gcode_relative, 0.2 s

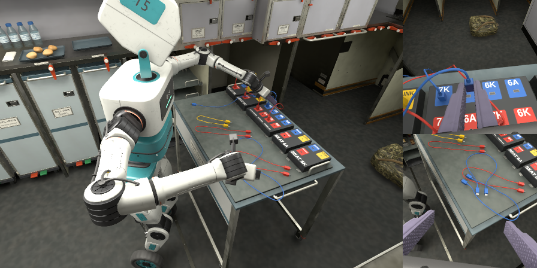R 429 -228 1068, 6 62 -78, 99 -10 0, 128. L 651 477 940, 64 33 -69, 51 -86 6, 15. Base. Camera 387 -817 1728, -10 76 -64, 99 14 1

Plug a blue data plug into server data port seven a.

T2 G91 G1 X7.0 Y3.5 Z-23.6 A2.7 B-1.1 C-0.3 S0.0
